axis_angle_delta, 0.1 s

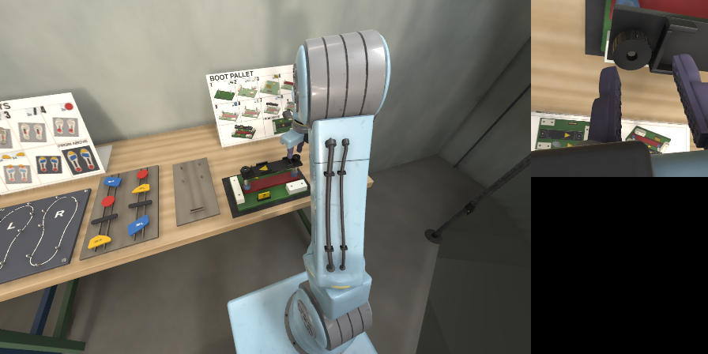R 497 -133 1001, 4 2 -100, -37 93 0, 36. Camera 16 158 1447, 65 -23 -73, -34 -94 0

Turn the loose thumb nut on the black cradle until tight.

position: 0.8 2.3 4.1; rotation: 0.36 -0.93 0.00 10.0; gripper: 4.0
